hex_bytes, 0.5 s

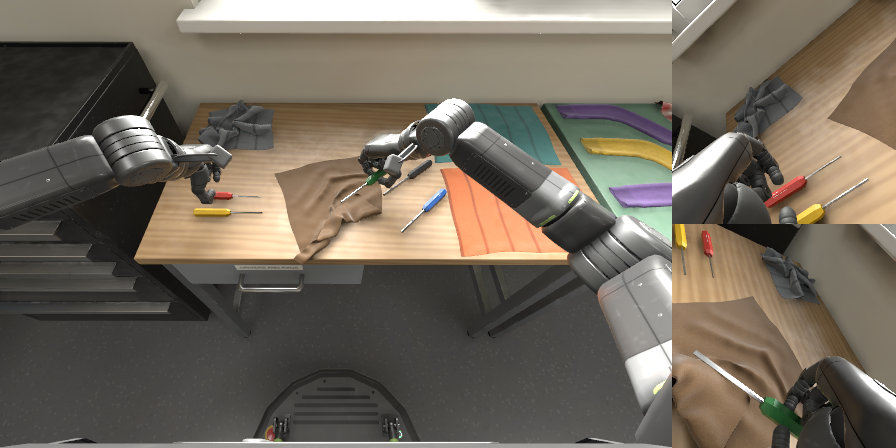R 92 505 462, 0 100 1, -70 0 72, 4, tips 18 33 106, 18 59 107, 7 45 63, -10 43 56, -22 42 51. L -247 465 400, 0 100 0, -1 0 -100, 13, tips 17 -27 106, 17 -66 108, 6 -44 74, -10 -40 66, -21 -39 59. Base. Head 0 52. Camera 1337, 0 83 56, 100 0 0

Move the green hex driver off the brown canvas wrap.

42857483E800800800FFF8008008008008008008008008008008008008008008008058007FF800800800DD8800800800800800800800800800800800800800800800800800800800800
